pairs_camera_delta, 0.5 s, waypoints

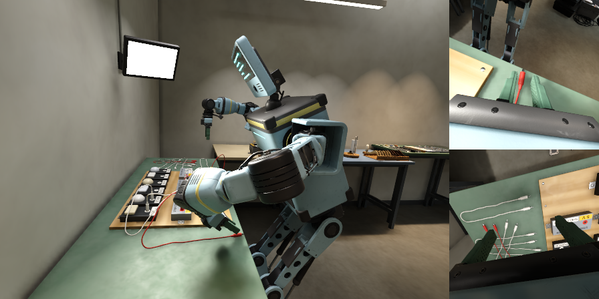R -114 -86 1444, -5 98 21, 14 21 -97, 110. L 31 264 749, 68 61 41, 35 22 -91, 27. Base. Camera 443, 5 -98 -21

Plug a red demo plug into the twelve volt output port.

R: position x=+0 y=-1 z=+0 rotation rx=+0.1 ry=+0.0 rz=+0.0 | L: position x=+8 y=+27 z=+10 rotation rx=+0.1 ry=-0.2 rz=-0.1 | base forward=-1 left=+0 turn_left=+0.0
